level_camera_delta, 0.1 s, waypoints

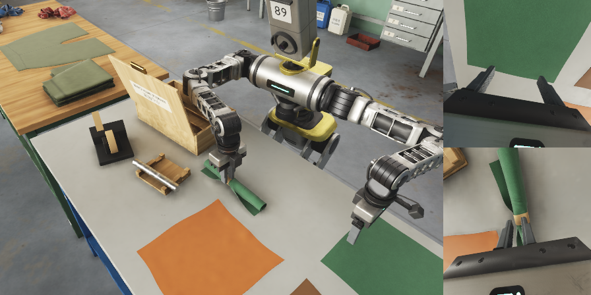R 19 740 709, 0 100 0, 75 0 66, 18. L 369 716 500, 0 100 0, -75 0 -66, 90. Base. Camera 780, 0 66 76, 100 0 0

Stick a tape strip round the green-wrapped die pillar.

R493502494500500500499 L500501500500500500500 B500500500
